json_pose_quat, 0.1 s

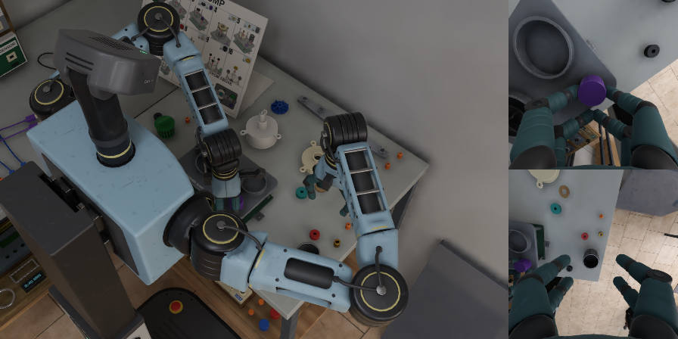R 380 -262 225, 0 0 -100, 18 -98 0, 62, tips 18 -39 131, 19 39 131, -19 38 131, -19 -39 131. L 268 -46 96, 2 0 -100, -67 -74 -1, 27, tips 18 20 129, 19 -24 130, -19 -5 125, -19 5 125. Base. Camera -216 -598 1230, 43 41 -81, 69 -72 0
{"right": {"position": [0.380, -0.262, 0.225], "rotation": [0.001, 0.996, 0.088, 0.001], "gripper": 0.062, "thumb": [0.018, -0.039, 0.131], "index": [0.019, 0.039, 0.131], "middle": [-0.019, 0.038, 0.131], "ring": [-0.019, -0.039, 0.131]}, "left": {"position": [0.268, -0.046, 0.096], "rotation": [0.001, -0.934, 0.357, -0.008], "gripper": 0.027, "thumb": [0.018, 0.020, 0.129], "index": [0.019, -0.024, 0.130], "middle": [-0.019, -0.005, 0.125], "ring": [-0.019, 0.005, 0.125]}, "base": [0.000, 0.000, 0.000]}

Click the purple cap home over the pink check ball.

{"right": {"ring": [-0.019, -0.038, 0.131]}, "left": {"rotation": [0.003, -0.934, 0.357, -0.004], "gripper": 0.013, "thumb": [0.018, 0.013, 0.127], "index": [0.019, -0.012, 0.127], "middle": [-0.019, 0.000, 0.122], "ring": [-0.019, -0.001, 0.122]}}
